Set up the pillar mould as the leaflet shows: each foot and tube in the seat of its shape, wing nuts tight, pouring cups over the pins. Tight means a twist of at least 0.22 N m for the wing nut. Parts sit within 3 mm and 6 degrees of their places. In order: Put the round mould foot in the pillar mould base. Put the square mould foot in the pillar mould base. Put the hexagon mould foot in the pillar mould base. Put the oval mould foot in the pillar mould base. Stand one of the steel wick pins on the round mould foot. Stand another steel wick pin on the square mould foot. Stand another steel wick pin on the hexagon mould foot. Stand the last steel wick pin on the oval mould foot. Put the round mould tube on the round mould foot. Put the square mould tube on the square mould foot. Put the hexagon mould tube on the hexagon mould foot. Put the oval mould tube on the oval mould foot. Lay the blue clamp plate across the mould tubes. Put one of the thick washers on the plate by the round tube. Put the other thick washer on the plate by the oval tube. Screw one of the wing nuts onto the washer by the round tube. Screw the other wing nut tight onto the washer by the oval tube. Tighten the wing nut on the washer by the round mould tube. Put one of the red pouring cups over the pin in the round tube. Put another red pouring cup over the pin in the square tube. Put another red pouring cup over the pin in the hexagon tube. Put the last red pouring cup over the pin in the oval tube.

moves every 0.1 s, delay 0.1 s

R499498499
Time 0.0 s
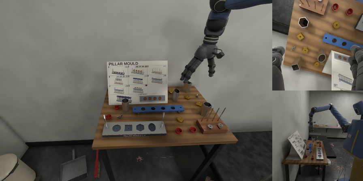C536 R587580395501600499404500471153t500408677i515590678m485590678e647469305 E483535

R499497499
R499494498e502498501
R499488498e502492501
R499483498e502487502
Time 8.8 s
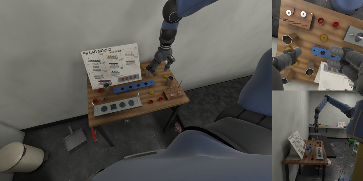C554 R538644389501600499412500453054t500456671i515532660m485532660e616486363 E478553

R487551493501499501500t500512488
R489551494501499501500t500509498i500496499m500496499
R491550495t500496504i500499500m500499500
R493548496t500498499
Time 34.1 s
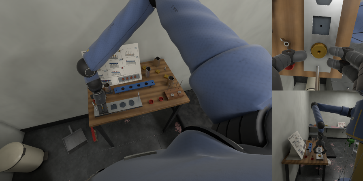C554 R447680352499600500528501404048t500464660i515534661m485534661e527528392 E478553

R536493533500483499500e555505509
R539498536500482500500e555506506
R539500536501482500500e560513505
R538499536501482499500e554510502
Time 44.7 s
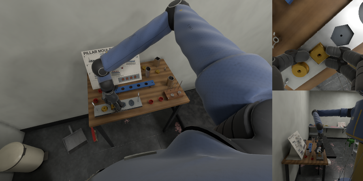C554 R460689354500600500585501448034t500471659i515526660m485527660e547557396 E478553

hold
Rt500507497i500495498m500494498
Rt500500501i500499500m500499500
R499499499t500498500i500502500m500502500
R499497499t500497500i500503500m500503500
R499494499t500495500i500505500m500505500
R500489499
R501480499t500499500
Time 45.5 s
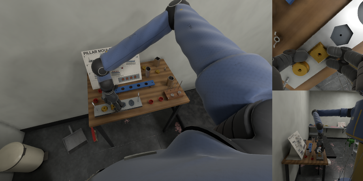C554 R460687354499600500585501448042t500466659i515530660m485531661e547555396 E478553

R502470501e506477501
R506462506e513471500
R512459513e523468499
R522463522e538472498
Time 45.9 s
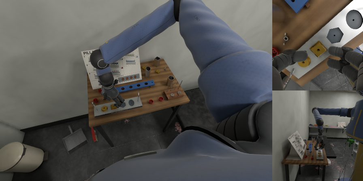C554 R462675356499600501585501448043t500467659i515531660m485532661e550547396 E478553

R530473529500499499500t500500499
R534485534
R535494536
R536498537
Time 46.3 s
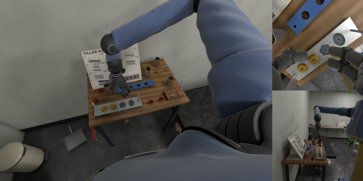C554 R477665372499600501586501449042t500467658i515531660m485532661e573537394 E478553

R536500537500499499500e544498491
R536500537e542498490
R535500537e539499490
R537500537e539500489
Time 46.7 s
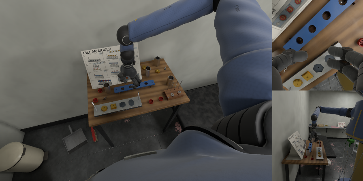C554 R493665388500600500586500450043t500467658i515531660m485532661e591536389 E478553

R537501537e534501489
R536501536e533502488
R535500537501499500500e528501489
R536500537
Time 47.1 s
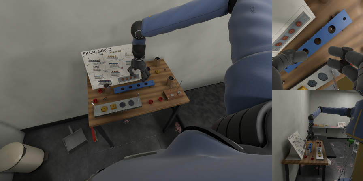C554 R508666402500600500587500450043t500467658i515531660m485532661e602535386 E478553

R536498538
R537501536500500499500
R536499536
R536499537e516501492
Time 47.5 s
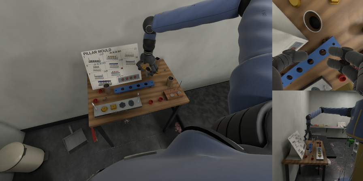C554 R526668421500600499587499451043t500467658i515531660m485532661e615538380 E478553

R536500537501499500500e513500493
R536501537e509501495
R535505535
R531515531501500499500
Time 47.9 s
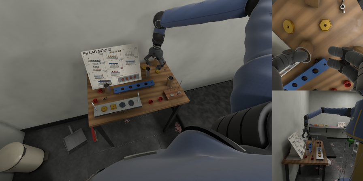C554 R542669437500600499587500452043t500467658i515531660m485532661e620537377 E478553

R525525525
R515530515
R506527506
R501520501
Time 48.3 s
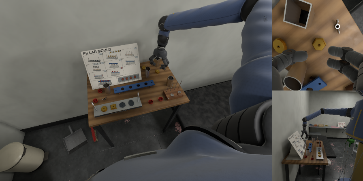C554 R550681445500600499587499452043t500467658i515531660m485532661e618543378 E478553

R499511498
R499504498
hold
hold
